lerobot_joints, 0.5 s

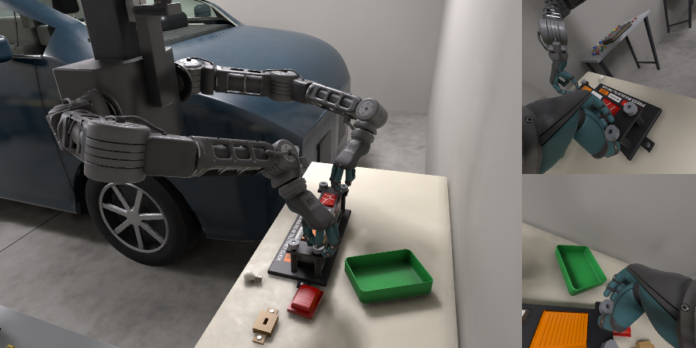R joints 101 36 -116 101 55 -72 101, 601 -169 964, 2 0 -100, 91 -42 1, 34, tips 15 22 124, 24 71 125, 7 71 125, -10 40 66. L joints 80 28 -84 58 119 -82 -86, 600 131 964, -1 -1 -100, 38 92 -1, 34, tips 15 -22 124, 24 -71 125, 6 -71 125, -10 -40 66. Torso joints 366. Base. Camera 770 -866 1517, -36 82 -45, 93 37 -6
{"right_j1.pos": 100.6, "right_j2.pos": 36.1, "right_j3.pos": -115.6, "right_j4.pos": 101.3, "right_j5.pos": 54.9, "right_j6.pos": -72.1, "right_j7.pos": 101.3, "right_grip.pos": 36, "right_thumb_x.pos": 15.2, "right_thumb_y.pos": 22.3, "right_thumb_z.pos": 124.3, "right_index_x.pos": 24.1, "right_index_y.pos": 71.5, "right_index_z.pos": 125.5, "right_middle_x.pos": 6.5, "right_middle_y.pos": 71.4, "right_middle_z.pos": 124.8, "right_ring_x.pos": -10.0, "right_ring_y.pos": 40.0, "right_ring_z.pos": 65.7, "left_j1.pos": 79.7, "left_j2.pos": 27.7, "left_j3.pos": -84.4, "left_j4.pos": 58.1, "left_j5.pos": 119.4, "left_j6.pos": -82.2, "left_j7.pos": -86.4, "left_grip.pos": 36, "left_thumb_x.pos": 15.2, "left_thumb_y.pos": -21.8, "left_thumb_z.pos": 124.3, "left_index_x.pos": 24.0, "left_index_y.pos": -71.3, "left_index_z.pos": 125.3, "left_middle_x.pos": 5.9, "left_middle_y.pos": -71.1, "left_middle_z.pos": 124.8, "left_ring_x.pos": -9.8, "left_ring_y.pos": -40.3, "left_ring_z.pos": 65.9, "t1.pos": 366.3, "forward.pos": 0.0, "left.pos": 0.0, "turn_left.pos": 0.0}

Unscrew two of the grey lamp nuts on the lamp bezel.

{"right_j1.pos": 95.7, "right_j2.pos": 20.3, "right_j3.pos": -110.4, "right_j4.pos": 79.4, "right_j5.pos": 73.6, "right_j6.pos": -100.2, "right_j7.pos": 137.5, "right_grip.pos": 36, "right_thumb_x.pos": 14.9, "right_thumb_y.pos": 21.7, "right_thumb_z.pos": 124.3, "right_index_x.pos": 24.1, "right_index_y.pos": 71.8, "right_index_z.pos": 125.4, "right_middle_x.pos": 6.5, "right_middle_y.pos": 71.9, "right_middle_z.pos": 124.8, "right_ring_x.pos": -10.0, "right_ring_y.pos": 40.0, "right_ring_z.pos": 65.8, "left_j1.pos": 83.3, "left_j2.pos": 6.0, "left_j3.pos": -89.8, "left_j4.pos": 26.0, "left_j5.pos": 114.3, "left_j6.pos": -110.3, "left_j7.pos": -132.3, "left_grip.pos": 36, "left_thumb_x.pos": 15.3, "left_thumb_y.pos": -21.9, "left_thumb_z.pos": 124.3, "left_index_x.pos": 24.1, "left_index_y.pos": -71.7, "left_index_z.pos": 125.3, "left_middle_x.pos": 5.8, "left_middle_y.pos": -71.1, "left_middle_z.pos": 124.8, "left_ring_x.pos": -9.9, "left_ring_y.pos": -40.3, "left_ring_z.pos": 66.0, "t1.pos": 362.5, "forward.pos": -0.2, "left.pos": 0.0, "turn_left.pos": 0.0}
